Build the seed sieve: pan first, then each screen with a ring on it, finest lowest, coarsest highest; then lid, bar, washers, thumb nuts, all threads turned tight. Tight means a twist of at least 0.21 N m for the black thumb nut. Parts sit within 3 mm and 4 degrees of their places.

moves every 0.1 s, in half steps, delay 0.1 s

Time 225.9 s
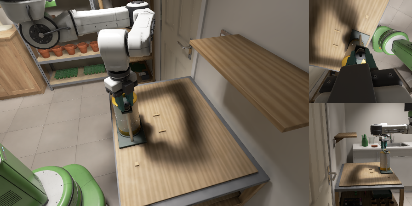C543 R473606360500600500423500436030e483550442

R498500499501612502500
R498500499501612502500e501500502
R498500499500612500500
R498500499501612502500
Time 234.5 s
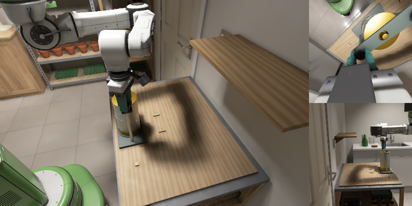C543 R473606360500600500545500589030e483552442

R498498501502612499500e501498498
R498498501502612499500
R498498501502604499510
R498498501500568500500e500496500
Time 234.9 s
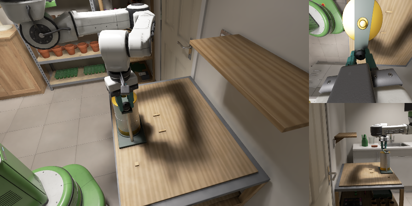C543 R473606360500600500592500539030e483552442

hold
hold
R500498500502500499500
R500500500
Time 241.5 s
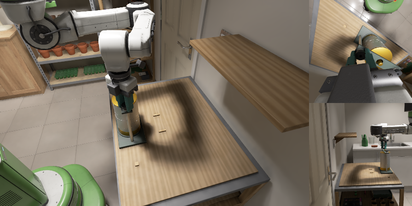C543 R473607360500600500422500563030e483551442

R498500499500612500500e501498496
R499500498500610500500
R499500498500610500500
R498500501500610500500
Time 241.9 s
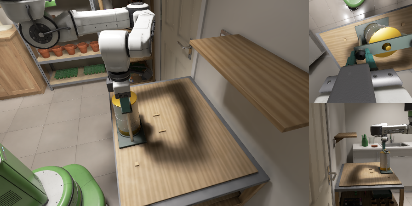C543 R473607360500600500491500600030e483551442

R498500501500612500500e500498500
R498500501500612500500
R498500501500608500500
R499500498500594500500e501500496
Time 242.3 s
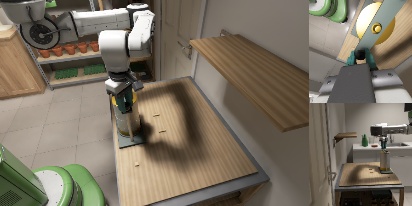C543 R473607360500600500565500576030e483552442

R499500498500578500500
R499500498500562500500
R498500501500548500500
R498500501500528500500
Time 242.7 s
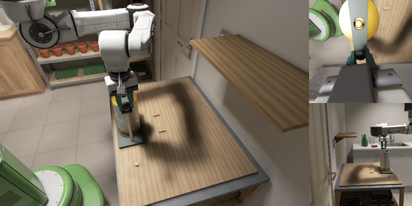C543 R473607360500600500594500534030e483552442

hold
hold
R499500498500504500510
hold
hold
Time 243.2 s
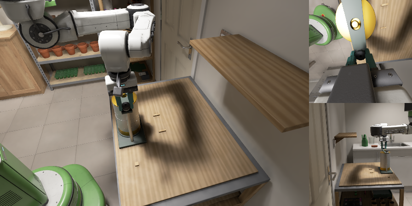C543 R473607360500600500596500528030e483552442

R500500500500504500500
hold
R500498500
hold
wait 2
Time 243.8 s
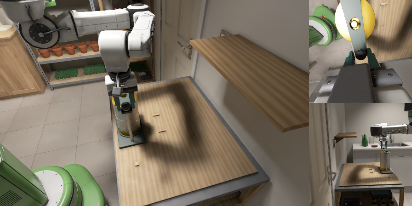C543 R473607360500600500597500526040e483552441

R498482501500500500506
R498462501500500500518
R500442500
R502428499500500500526e499448496
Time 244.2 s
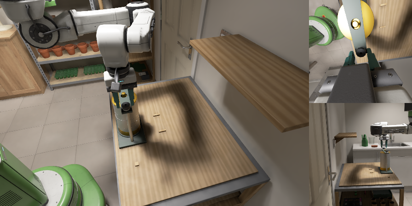C543 R473601360500600500597500526041e483550441

R500428500
R498436499500500500515
R499452498
R500466500
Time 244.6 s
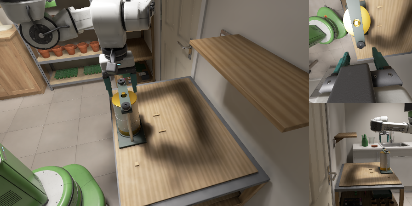C543 R473586360500600500597500526070e483540441

R500482500
hold
hold
hold
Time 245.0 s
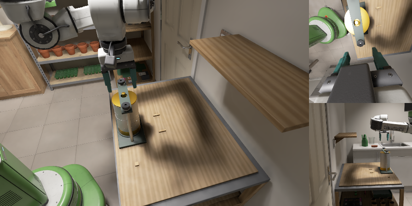C543 R473584360500600500597500526070e483539441

hold
hold
hold
hold
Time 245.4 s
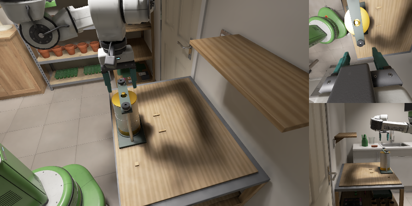C543 R473584360500600500597500526070e483539441

hold
hold
hold
hold
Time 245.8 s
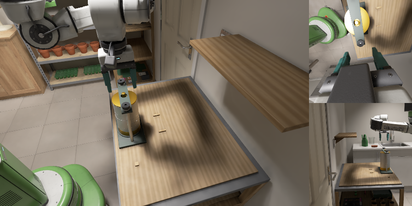C543 R473584360500600500597500526070e483539441

done
